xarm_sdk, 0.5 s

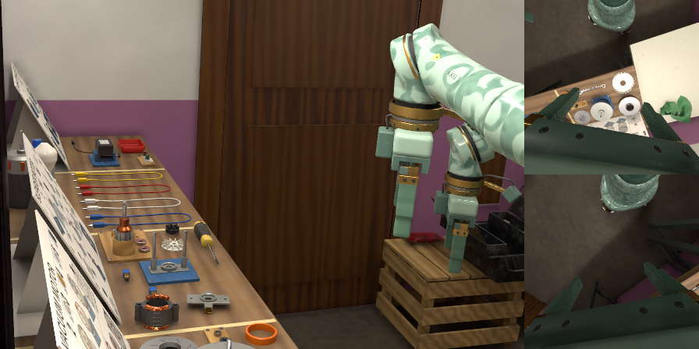R 405 -212 174, 0 0 -100, -4 100 0, 110. L 508 123 355, 0 0 -100, -4 100 0, 110. Base. Camera 516 1073 682, 19 -94 -30, -97 -22 7
right.set_servo_cartesian([405.1, -211.9, 174.4, -179.9, 0.0, -177.9])
right.set_gripper_position(850)
left.set_servo_cartesian([508.3, 122.6, 355.1, -180.0, 0.0, -177.8])
left.set_gripper_position(850)
base.move(0.0, 0.0, 0.0)

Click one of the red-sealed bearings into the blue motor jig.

right.set_servo_cartesian([405.4, -212.3, 174.1, -180.0, 0.0, -177.9])
left.set_servo_cartesian([508.6, 122.3, 355.0, -180.0, 0.0, -177.8])
base.move(56.7, -91.5, 4.3)
